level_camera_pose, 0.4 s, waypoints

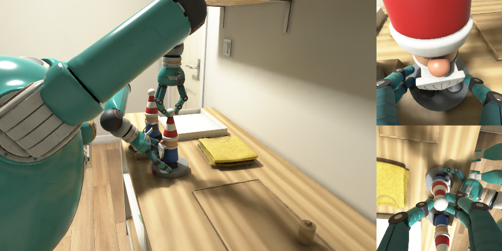R -48 279 867, 0 100 0, -88 0 -48, 18, tips 0 -17 145, 12 18 146, -12 17 146. L -66 458 859, 70 68 20, 20 8 -98, 92, tips 0 55 145, 12 -54 147, -12 -53 147. Base. Camera 499, 1 35 93, 100 -3 0
R488570467500600500412500452018t500500500i500500500m500500500 L484615465570568520520508402092t500500500i500500500m500500500 B500500500

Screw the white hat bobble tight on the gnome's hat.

R488570466500600500406500535003t500519492i500487495m500487495 L483617465569569520520508402093t500500501m500498500
